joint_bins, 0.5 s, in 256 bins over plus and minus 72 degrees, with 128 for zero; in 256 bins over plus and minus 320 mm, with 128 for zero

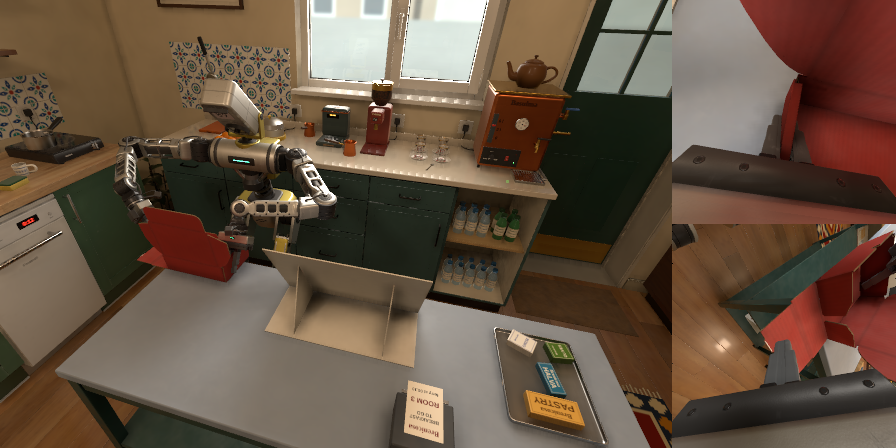R joints 99 78 -110 115 -64 45 -140, 420 -224 70, 26 62 -74, 20 72 67, 0. L joints 76 41 -81 111 -132 81 -114, 520 143 58, 55 0 -83, -5 -100 -3, 9. Torso joints 340. Base. Camera 1271 668 800, -82 -18 -54, -23 97 3

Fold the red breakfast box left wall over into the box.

128 128 128 128 128 128 128 0 126 128 127 127 126 126 128 0 128 128 128 128
